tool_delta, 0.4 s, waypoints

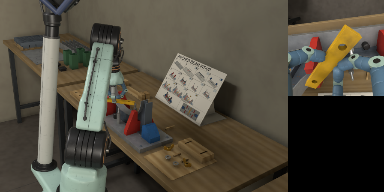R -112 673 1483, 5 100 0, 5 0 100, 17, tips 0 -26 133, 4 9 130, -8 9 129. Base. Camera 1706, 1 40 92, 100 -4 0

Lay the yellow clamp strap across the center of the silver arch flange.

R477571533493497441485t500526480i498479490m502481490 B500500500
